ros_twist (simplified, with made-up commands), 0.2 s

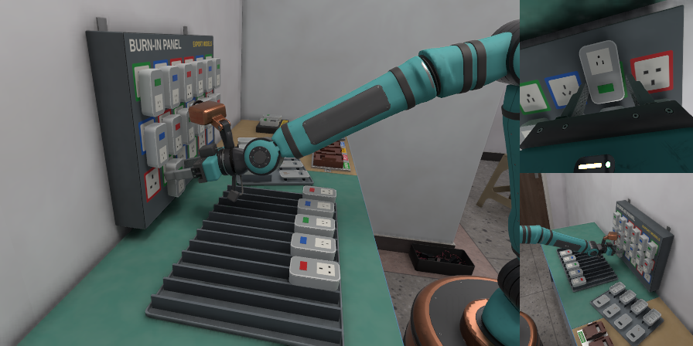R 930 -327 129, 88 -40 -26, 41 91 -1, 68. Camera 926 428 437, -24 -89 -39, -97 25 4

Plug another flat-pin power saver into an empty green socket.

twist: {linear: {x: -0.006, y: 0.003, z: 0.003}, angular: {x: 0.00, y: 0.00, z: 0.00}}
gripper: {position: 0.069}
